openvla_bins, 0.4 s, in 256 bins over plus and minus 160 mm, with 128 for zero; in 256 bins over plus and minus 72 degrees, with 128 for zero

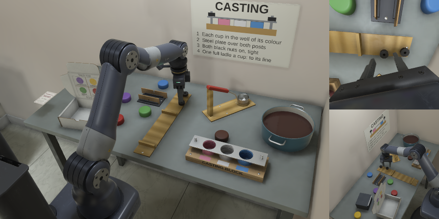R 72 -65 1290, 10 77 63, 9 -64 76, 52. Base. Camera 824, -10 -77 -62

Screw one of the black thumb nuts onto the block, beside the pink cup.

130 139 136 128 128 128 121 128 128 128
